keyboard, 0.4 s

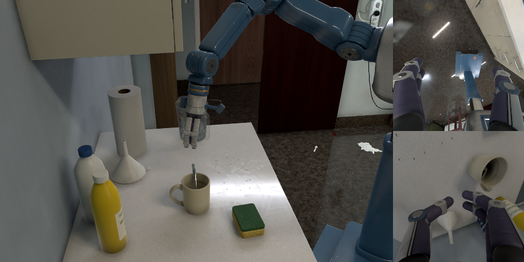R -32 554 911, -16 96 -22, -10 -24 -97, 16, tips 0 -18 144, 12 15 145, -12 15 145. L 608 323 506, 0 100 0, -82 0 57, 126, tips 0 75 145, 12 -74 147, -12 -74 147. Camera 707, -1 49 87, 100 3 0

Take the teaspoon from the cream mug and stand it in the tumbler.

R> d8 f2 s38 k8 e12 l2 z8 thumb 0 1 0 middle 0 1 0
